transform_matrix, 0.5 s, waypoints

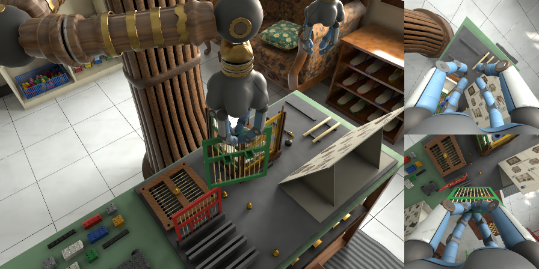R 690 -216 452, 1 0 -100, 93 36 1, 8, tips 0 -14 178, 12 -2 177, -2 13 178, -13 2 178. L 461 362 341, 0 0 -100, 8 100 0, 37, tips 0 28 179, 28 0 179, 0 -28 179, -27 0 178. Base. Camera 1054 -528 973, -58 35 -73, 58 81 -7
right matrix: -0.357 0.934 0.008 0.690 0.934 0.357 -0.004 -0.216 -0.007 0.006 -1.000 0.452; gripper: 0.008; thumb: 0.000 -0.014 0.178; index: 0.012 -0.002 0.177; middle: -0.002 0.013 0.178; ring: -0.013 0.002 0.178
left matrix: -0.997 0.082 0.002 0.461 0.082 0.997 0.000 0.362 -0.002 0.000 -1.000 0.341; gripper: 0.037; thumb: 0.000 0.028 0.179; index: 0.028 0.000 0.179; middle: 0.000 -0.028 0.179; ring: -0.027 0.000 0.178
base: 0.000 0.000 0.000

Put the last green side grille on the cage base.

right matrix: 0.041 0.999 0.004 0.631 0.999 -0.041 -0.002 -0.133 -0.002 0.004 -1.000 0.499; gripper: 0.000; thumb: -0.001 -0.003 0.172; index: 0.000 0.005 0.170; middle: 0.002 -0.001 0.169; ring: 0.004 -0.007 0.168
left matrix: -0.997 0.082 0.002 0.461 0.082 0.997 -0.001 0.362 -0.003 -0.001 -1.000 0.340; thumb: 0.000 0.029 0.179; middle: 0.000 -0.029 0.179; ring: -0.028 0.000 0.179
